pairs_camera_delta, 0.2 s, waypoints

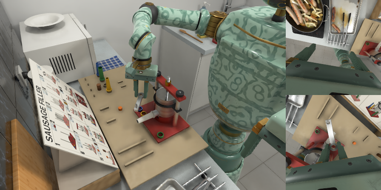R -8 -3 726, -3 84 54, -98 -13 15, 25. L 228 142 314, 1 74 67, -48 -58 65, 110. Base. Camera 730, -1 -74 -67

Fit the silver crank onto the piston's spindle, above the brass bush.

R: position x=+79 y=-52 z=-42 rotation rx=-1.2 ry=-19.4 rz=-18.2 grip=-23 | L: position x=+0 y=+0 z=+0 rotation rx=+0.0 ry=-0.1 rz=+0.0 | base forward=+0 left=+0 turn_left=+0.0
